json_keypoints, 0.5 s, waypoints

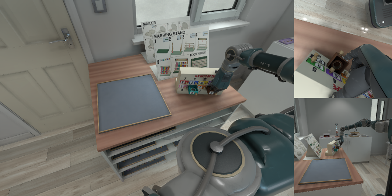R 160 -729 948, 44 -58 -68, -41 54 -73, 66, tips 15 -9 124, 15 100 125, 7 44 75, -10 40 66, -21 39 60. Base. Head -50 48. Camera 100 -67 1422, 43 -51 -74, -77 -64 0
{"arm": {"points": [107.3, -659.0, 1029.5, 177.9, -752.5, 979.4, 142.9, -705.8, 916.5], "thumb": [14.9, -8.8, 124.0], "index": [15.0, 100.2, 125.5], "middle": [6.6, 44.0, 74.6], "ring": [-9.7, 40.0, 66.4], "little": [-20.9, 39.1, 59.8]}, "base": [0.0, 0.0, 0.000], "head": [-0.872, 0.833]}

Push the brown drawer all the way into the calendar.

{"arm": {"points": [101.9, -653.3, 1000.5, 174.5, -748.7, 958.6, 143.5, -707.2, 893.3], "thumb": [14.8, -4.6, 125.0], "index": [15.0, 101.9, 125.6], "middle": [6.5, 44.0, 74.7], "little": [-20.6, 39.1, 59.9]}, "base": [0.1, -0.1, 0.000]}
